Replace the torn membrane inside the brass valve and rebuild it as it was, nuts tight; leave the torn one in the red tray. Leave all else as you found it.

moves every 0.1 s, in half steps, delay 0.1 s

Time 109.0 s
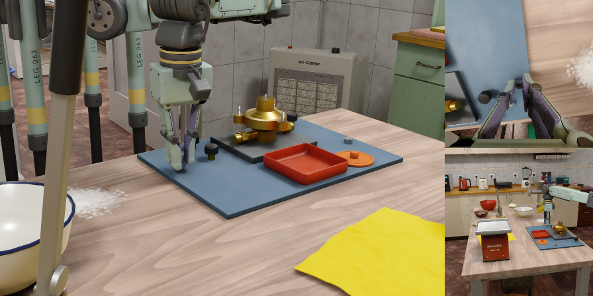C521 R489584454500600500411500455014e526530536

hold
hold
R500502500500500500510
hold
hold
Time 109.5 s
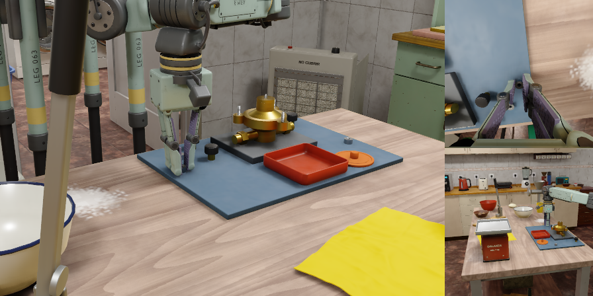C521 R489586454500600500411500455015e527530536

hold
R500496500
R500484500
R501468501500502500519
R509454508499506499500
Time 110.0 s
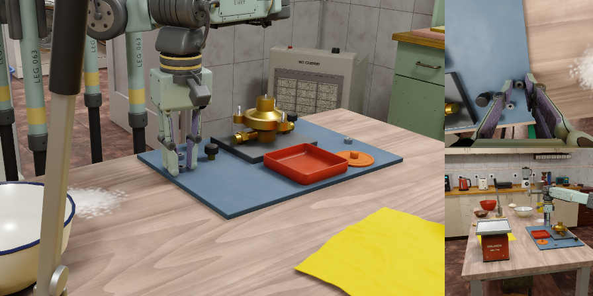C521 R489585454500600500411500455024e526530536

R519448517500512500500
R534442531500518500500
R548442543500522500500
R559442551500524500500e506468568
R562446556500524500500e501458571
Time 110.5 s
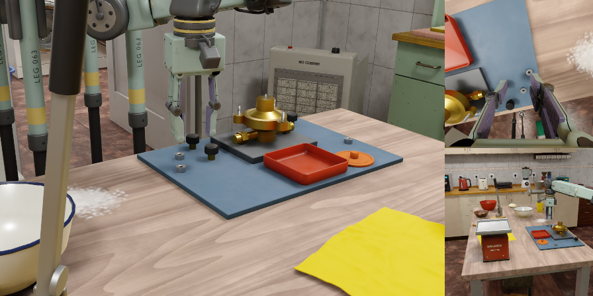C521 R494573458500600500407500464043e527524543

R562452556500522500500
R564458557500522500500
R565472556503524500500e501492562
R565482556503524500500e494478564
R561492555501524499500e493484561
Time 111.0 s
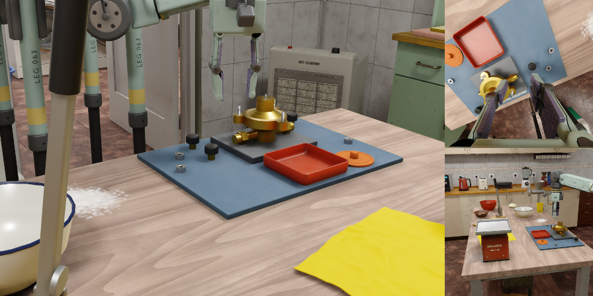C521 R512560474500600499401500487043e528518562

R555500549500522500500e497502554
R543506536500520500500e500514535
R528506523501516499500
R512504511501510499500
hold
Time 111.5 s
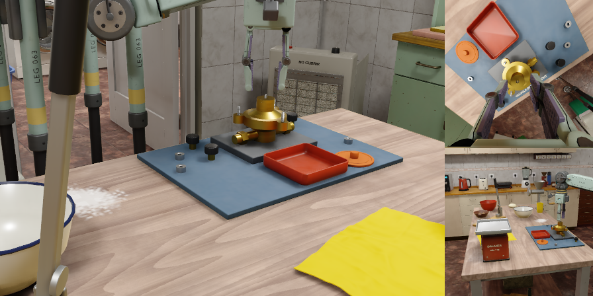C521 R524559485500600500400500504043e527518574

hold
hold
R500508500
R500518500
R500528500
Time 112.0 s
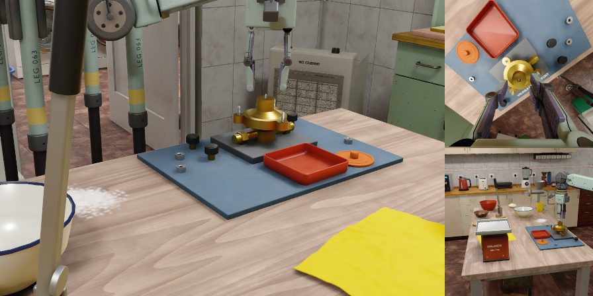C521 R525560486500600500400500507043e527519574

R500532500
R500526500
R500516500500500500481
R500508500
R500504500
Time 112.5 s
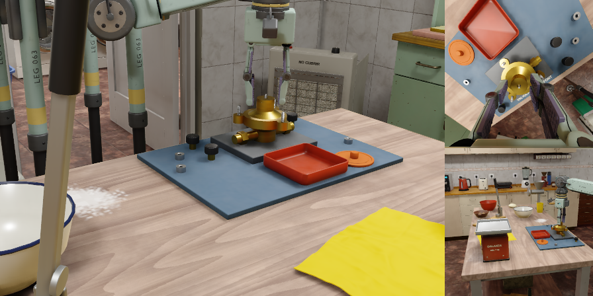C521 R525567486500600500400500507043e528522575

hold
hold
hold
R500496500
R500490500500500500492
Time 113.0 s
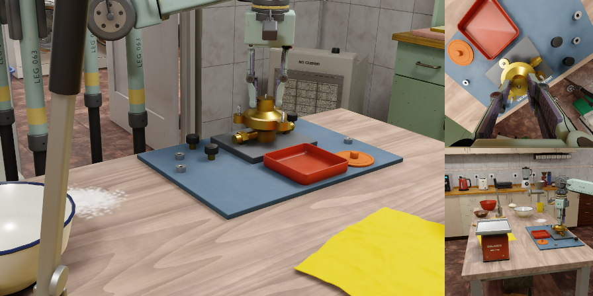C521 R525567486500600500400500507031e528522575

R500478500
R500464500
R500452500
R499444499
R499446499
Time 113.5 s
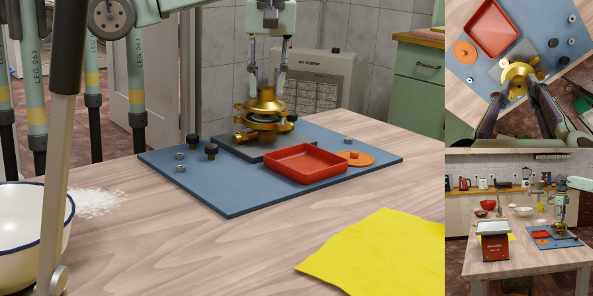C521 R525563486500600500400500507031e527519574

R495458488
R493470475
R486482450
R481494432
R476508416
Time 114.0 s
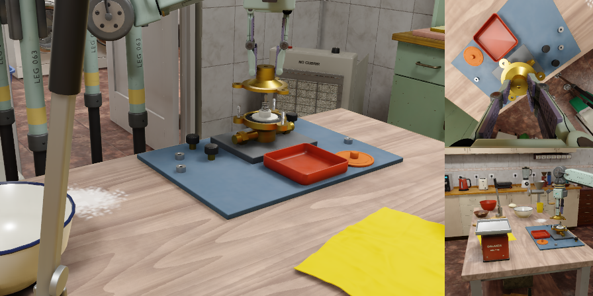C521 R523552480500600500400500507031e526514567

R475518411
R474528407
R475538405
R475546411
R479552419
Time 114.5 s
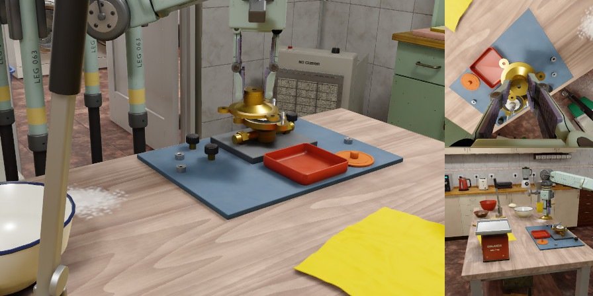C521 R518556460500600501400500507031e525514545

R484554443
R491556462
R495554482
R500550494
R500544500
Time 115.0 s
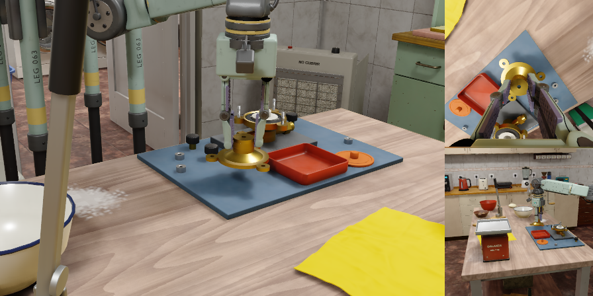C521 R514571444500600501400500507031e524521533

R501536501
R499522501
R499510501
R500502500
hold
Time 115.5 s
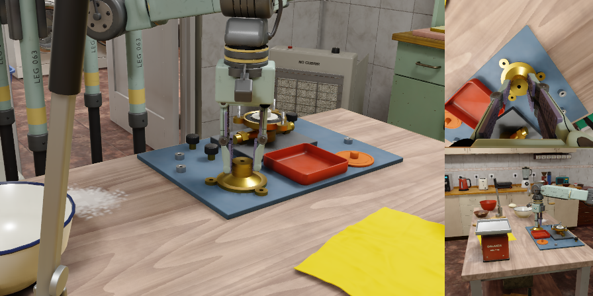C521 R514581444500600500400500507031e525525533

hold
R500502500500500500510
R500502500500500500508
hold
hold
R500494500
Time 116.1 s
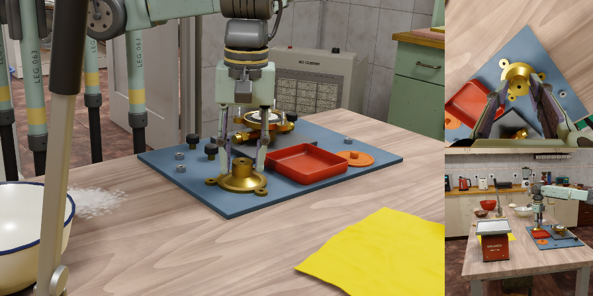C521 R514581444500600500400500507039e525525533

R500484500
R500472500
R500464500
R502456507500500500492
R505452518
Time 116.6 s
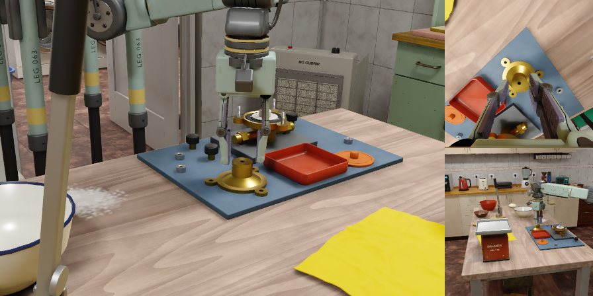C521 R514577444500600500400500507039e524523533

R511452539
R516454560
R523456577
R525460589e514492583
R525470592e512496589
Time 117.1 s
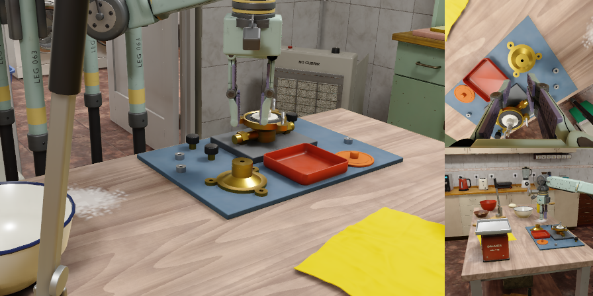C521 R517564455500600500400500507031e526517544

R525482592
R526490591
R524496586
R519502571
R513504549
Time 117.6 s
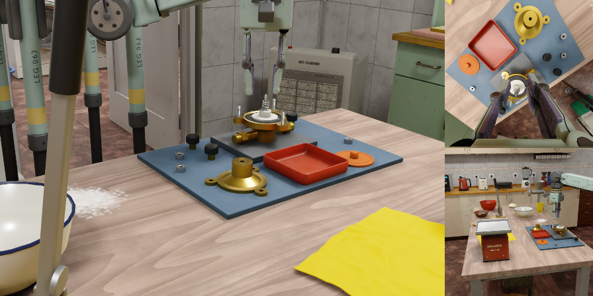C521 R523559479501600499400501507031e527517567

R507504528
R503502511
hold
hold
hold
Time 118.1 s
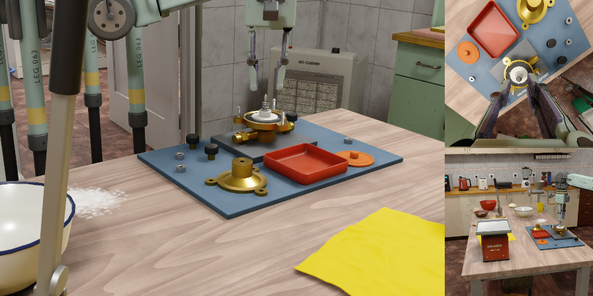C521 R525560486500600500400500507031e527518574

R500510500
R500520500
R500534500
R500542500
R500542500
R500536500
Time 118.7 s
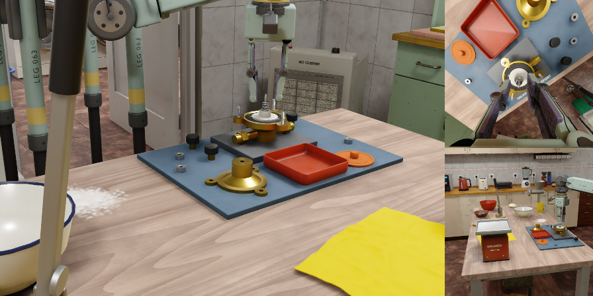C521 R525566486500600500400500507031e527520575

R500526500
R500516500500500500484
hold
R500502500
R500502500
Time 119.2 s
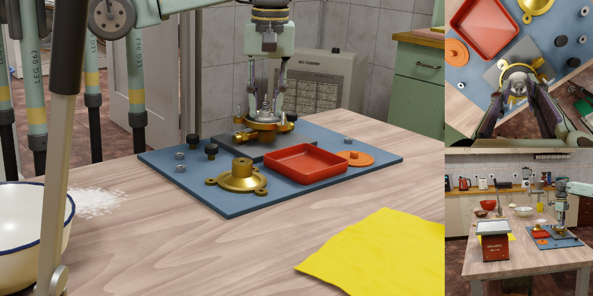C521 R525572486500600500400500507029e528523575

hold
R500500500
R500498500
R500490500
R500482500
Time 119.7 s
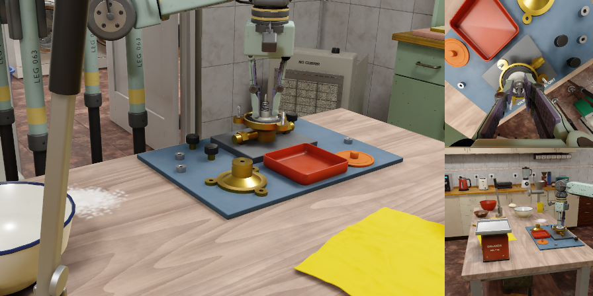C521 R525572486500600500400500507020e528523575

R500472500
R501468501
R509466505
R522470512
R539478522
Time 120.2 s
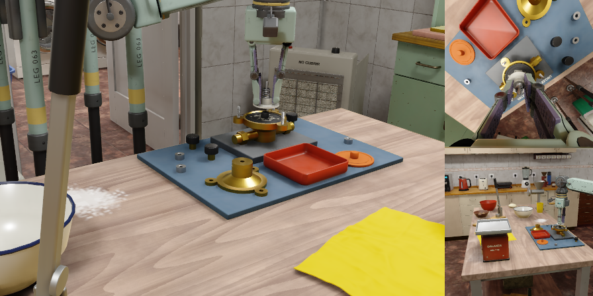C521 R525565486500600500400500507020e527520575

R557486530
R569504537e489488536
R576522541e489490536
R572544540
R567566536
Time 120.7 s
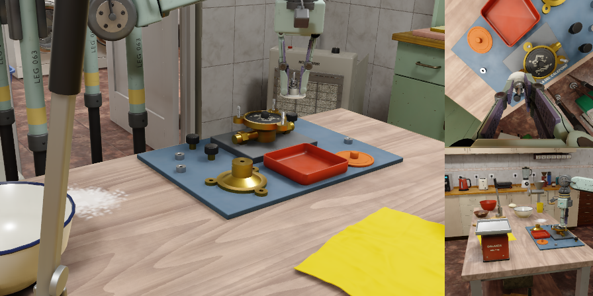C521 R538563493500600500400500507020e525518582

R548578524
R531576517
R516564509
R504544504
R500526500
